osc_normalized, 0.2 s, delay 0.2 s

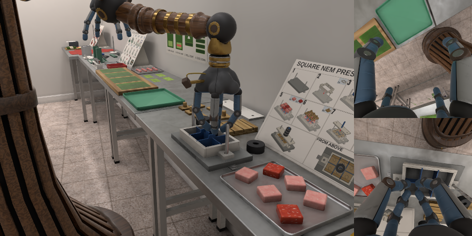R 385 -473 95, -3 1 -100, 80 60 -2, 23, tips 0 -22 179, 22 0 179, 0 21 179, -22 0 179. L 425 252 325, 0 0 -100, 0 -100 0, 195, tips 0 110 179, 110 0 179, 0 -110 179, -110 0 179. Base. Camera -236 -1057 424, 59 73 -34, 77 -63 -2

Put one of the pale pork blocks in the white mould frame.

[0.000, 0.000, 0.000, 0.000, 0.000, 0.000, 0.76, 0.000, 0.000, 0.000, 0.000, 0.000, 0.000, 0.000, 0.000, 0.000, 0.000, 0.000, 0.000, 0.000, 0.000, 0.000, 0.000, 0.000, 0.000, -1.00, 0.000, 0.000, 0.000, 0.000, 0.000, 0.000, 0.000, 0.000, 0.000, 0.000, 0.000, 0.000, 0.000, 0.000, 0.000]
